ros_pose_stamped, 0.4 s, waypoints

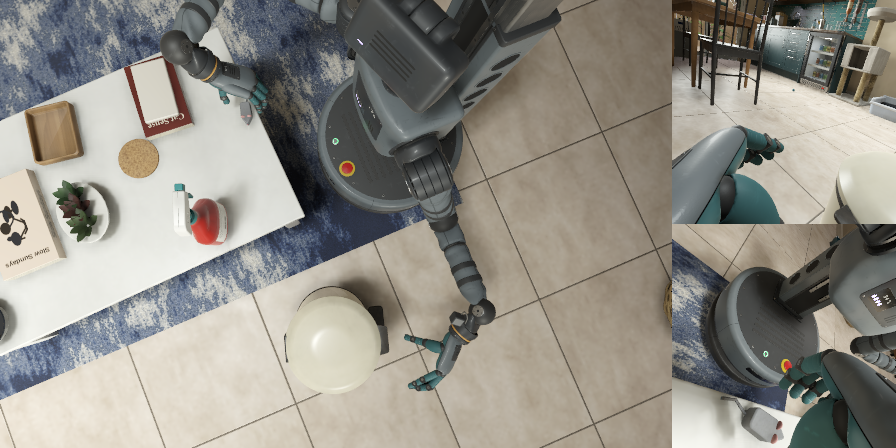R 359 -164 475, 17 20 -97, -95 28 -11, 64, tips 15 7 125, 21 87 126, 4 84 125, -12 85 122, -28 84 109. L 220 593 373, 80 -13 -58, -32 -91 -25, 96, tips 15 12 123, 21 -106 124, 4 -106 125, -13 -107 122, -28 -104 102. Camera 311 259 1465, -4 -6 -100, -92 38 2
right_pose: {position: {x: 0.3586, y: -0.1635, z: 0.4754}, orientation: {x: -0.599, y: 0.790, z: 0.030, w: 0.129}}
right_gripper: {position: 0.0635}
right_thumb: {thumb_x: 0.0152, thumb_y: 0.0070, thumb_z: 0.1247}
right_index: {index_x: 0.0210, index_y: 0.0866, index_z: 0.1258}
right_middle: {middle_x: 0.0041, middle_y: 0.0844, middle_z: 0.1253}
right_ring: {ring_x: -0.0124, ring_y: 0.0852, ring_z: 0.1217}
right_little: {little_x: -0.0275, little_y: 0.0840, little_z: 0.1094}
left_pose: {position: {x: 0.2196, y: 0.5929, z: 0.3733}, orientation: {x: -0.865, y: 0.205, z: -0.456, w: 0.035}}
left_gripper: {position: 0.0960}
left_thumb: {thumb_x: 0.0150, thumb_y: 0.0120, thumb_z: 0.1231}
left_index: {index_x: 0.0211, index_y: -0.1056, index_z: 0.1242}
left_middle: {middle_x: 0.0040, middle_y: -0.1062, middle_z: 0.1253}
left_ring: {ring_x: -0.0126, ring_y: -0.1069, ring_z: 0.1215}
left_little: {little_x: -0.0282, little_y: -0.1044, little_z: 0.1022}

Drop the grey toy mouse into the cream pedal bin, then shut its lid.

right_pose: {position: {x: 0.3642, y: -0.1563, z: 0.4357}, orientation: {x: -0.595, y: 0.793, z: 0.029, w: 0.128}}
right_gripper: {position: 0.0535}
right_thumb: {thumb_x: 0.0152, thumb_y: 0.0116, thumb_z: 0.1247}
right_index: {index_x: 0.0209, index_y: 0.0819, index_z: 0.1258}
right_middle: {middle_x: 0.0041, middle_y: 0.0761, middle_z: 0.1254}
right_ring: {ring_x: -0.0124, ring_y: 0.0769, ring_z: 0.1217}
right_little: {little_x: -0.0275, little_y: 0.0773, little_z: 0.1094}
left_pose: {position: {x: 0.2482, y: 0.5880, z: 0.3539}, orientation: {x: -0.865, y: 0.205, z: -0.456, w: 0.035}}
